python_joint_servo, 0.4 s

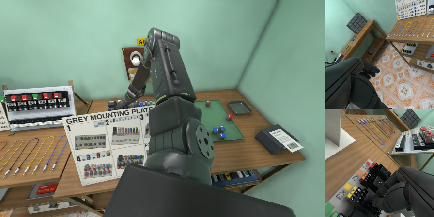R joints -43 119 -21 86 -143 -26 -117, 426 -526 863, 0 0 -100, 93 38 0, 0, tips 12 33 104, 14 41 105, 6 38 53, -8 36 47, -18 35 43. L joints 140 61 -123 114 88 -68 52, 507 257 1161, 0 0 -100, -100 0 0, 81, tips 13 10 103, 18 -89 104, 3 -90 105, -11 -90 102, -24 -88 86. Torso joints 728. Base. Head -75 43. Camera 74 -81 1404, 19 -71 -68, -97 -26 0
right.servo_j([-0.746, 2.077, -0.358, 1.508, -2.500, -0.462, -2.041])
right.gripper.move(0.000)
right.move_thumb(0.012, 0.033, 0.104)
right.move_index(0.014, 0.041, 0.105)
right.move_middle(0.006, 0.038, 0.053)
right.move_ring(-0.008, 0.036, 0.047)
right.move_little(-0.018, 0.035, 0.043)
left.servo_j([2.452, 1.059, -2.139, 1.992, 1.528, -1.194, 0.909])
left.gripper.move(0.081)
left.move_thumb(0.013, 0.010, 0.103)
left.move_index(0.018, -0.089, 0.104)
left.move_middle(0.003, -0.090, 0.105)
left.move_ring(-0.011, -0.090, 0.102)
left.move_little(-0.024, -0.088, 0.086)
torso.move(0.728)
base.move(0.000, 0.000, 0.000)
head.move(-1.309, 0.751)

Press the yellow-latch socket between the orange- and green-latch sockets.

right.servo_j([-0.793, 2.059, -0.314, 1.490, -2.502, -0.453, -2.050])
right.move_thumb(0.013, 0.037, 0.102)
right.move_index(0.015, 0.038, 0.104)
right.move_middle(0.006, 0.037, 0.056)
right.move_ring(-0.008, 0.035, 0.049)
right.move_little(-0.017, 0.034, 0.045)
